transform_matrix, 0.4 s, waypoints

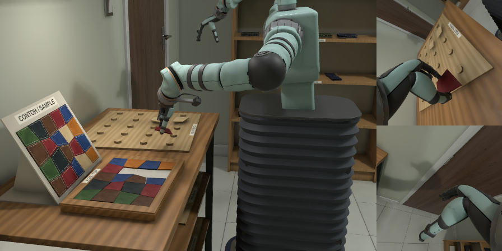R 360 -376 275, 0 0 -100, 91 -42 0, 81, tips 13 -10 103, 18 89 104, 3 90 105. L 401 321 79, 24 10 -97, -34 94 1, 23, tips 13 -15 104, 13 -65 106, 6 -37 55. Base. Camera 88 1537 486, 18 -94 -30, -98 -18 0
right matrix: 0.421 0.907 0.002 0.360 0.907 -0.421 0.002 -0.376 0.003 0.001 -1.000 0.275; gripper: 0.081; thumb: 0.013 -0.010 0.103; index: 0.018 0.089 0.104; middle: 0.003 0.090 0.105
left matrix: -0.910 -0.339 0.239 0.401 -0.324 0.941 0.101 0.321 -0.259 0.015 -0.966 0.079; gripper: 0.023; thumb: 0.013 -0.015 0.104; index: 0.013 -0.065 0.106; middle: 0.006 -0.037 0.055
base: 0.000 0.000 0.000

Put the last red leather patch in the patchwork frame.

right matrix: 0.421 0.907 0.002 0.360 0.907 -0.421 0.003 -0.376 0.003 0.000 -1.000 0.275
left matrix: -0.600 -0.787 0.143 0.401 -0.758 0.617 0.212 0.425 -0.255 0.019 -0.967 0.072; gripper: 0.009; thumb: 0.014 -0.022 0.104; index: 0.014 -0.058 0.105; middle: 0.005 -0.037 0.056
